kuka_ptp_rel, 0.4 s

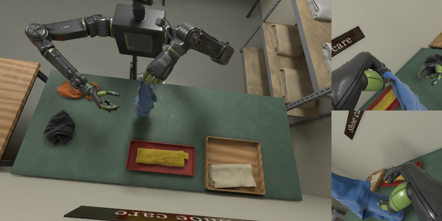R joints 112 57 -123 114 62 15 119, 482 -56 242, -14 98 -10, 99 14 -2, 47, tips 15 16 124, 24 78 125, 6 78 125, -10 40 66, -22 39 59. L joints 120 47 -68 98 99 -72 39, 459 104 450, 19 -39 -90, -84 41 -35, 0, tips 15 -40 125, 23 -51 126, 6 -49 126, -10 -43 56, -22 -42 51. Torso joints 379. Base. Camera 780 164 1005, -34 4 -94, -9 99 8

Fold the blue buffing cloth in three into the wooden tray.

R: PTP_REL {A1 3.86, A2 -4.58, A3 -5.16, A4 -3.75, A5 -4.63, A6 6.48, A7 7.62}
L: PTP_REL {A1 -3.18, A2 -0.68, A3 2.48, A4 -5.80, A5 9.28, A6 0.30, A7 -14.70}
SET_torso({t1 -0.9})
